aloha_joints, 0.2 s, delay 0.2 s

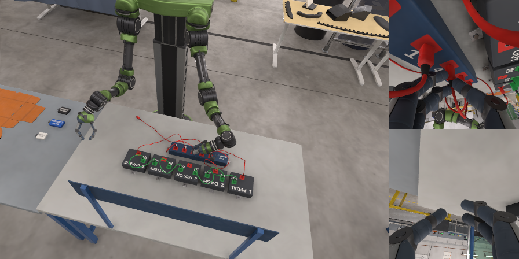R joints 2 19 98 153 55 74, 745 -258 103, 69 20 -70, -46 86 -20, 22, tips 0 -20 145, 12 19 146, -12 19 146. L joints 30 45 52 63 -97 141, 648 362 83, -21 -63 -74, 85 -49 18, 0, tips 0 5 144, 12 -17 148, -12 -6 146. Torso joints 587. Base. Camera 1399 439 1203, -63 -7 -78, -22 97 8
[0.520, 0.792, 0.901, 1.108, -1.687, 2.454, 0.00, 0.000, 0.005, 0.144, 0.012, -0.017, 0.148, -0.012, -0.006, 0.146, 0.044, 0.326, 1.708, 2.677, 0.966, 1.299, 0.18, 0.000, -0.020, 0.145, 0.012, 0.019, 0.146, -0.012, 0.019, 0.146, 0.587, 0.000, 0.000, 0.000]

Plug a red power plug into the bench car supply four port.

[0.520, 0.784, 0.880, 1.107, -1.674, 2.430, 0.00, 0.000, -0.008, 0.138, 0.012, -0.002, 0.142, -0.012, 0.005, 0.142, 0.042, 0.331, 1.702, 2.675, 0.967, 1.300, 0.18, 0.000, -0.020, 0.145, 0.012, 0.018, 0.146, -0.012, 0.019, 0.146, 0.586, 0.000, 0.000, 0.000]
